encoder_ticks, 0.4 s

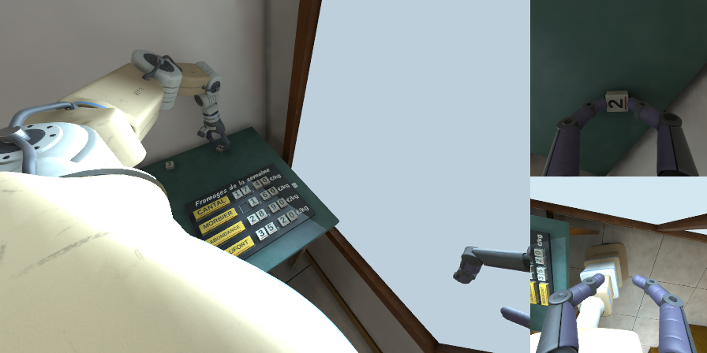R joints 139 25 -112 127 -63 35 -68, 293 -180 1134, 0 0 -100, -18 -98 0, 40, tips 0 -29 146, 0 28 147. L joints 86 51 -122 42 -63 24 12, 400 589 882, 0 0 -100, -25 97 0, 25, tips 0 19 145, 0 -23 146. Torso joints 572. Base. Head 40 52. Camera 75 50 1434, 47 39 -79, 64 -77 0
3631,2330,776,3491,1330,2442,1277,40,0,-29,146,0,28,147,3029,2625,663,2521,1333,2316,2184,25,0,19,145,0,-23,146,572,0,0,2048,2502,2643

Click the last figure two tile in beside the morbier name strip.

3628,2330,775,3494,1331,2437,1279,40,0,-29,146,0,28,147,3139,2702,664,2709,1277,2237,2109,10,0,-12,128,0,24,118,574,0,0,2048,2502,2643
